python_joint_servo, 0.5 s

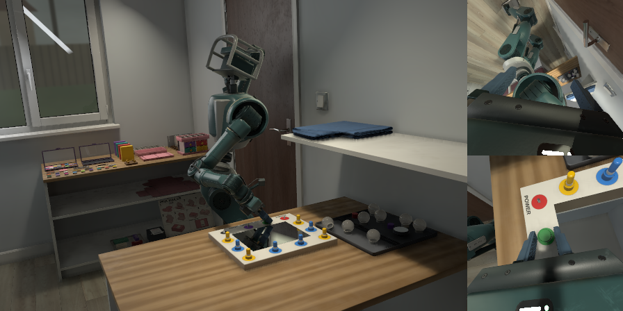R joints -48 0 79 110 -94 90 -82, 49 -498 41, 61 17 -77, 27 -96 1, 34. L joints 153 -6 76 126 20 104 126, 101 362 418, 14 -57 -81, 84 -37 40, 110. Torso joints 383. Base. Camera -273 -1961 618, 14 97 -21, 99 -15 -6
right.servo_j([-0.832, 0.002, 1.380, 1.916, -1.641, 1.571, -1.434])
right.gripper.move(0.034)
left.servo_j([2.667, -0.103, 1.329, 2.192, 0.345, 1.819, 2.191])
left.gripper.move(0.110)
torso.move(0.383)
base.move(0.000, 0.000, 0.000)

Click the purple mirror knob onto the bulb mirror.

right.servo_j([-0.845, 0.085, 1.392, 1.982, -1.612, 1.593, -1.289])
left.servo_j([2.666, -0.105, 1.329, 2.193, 0.346, 1.820, 2.192])
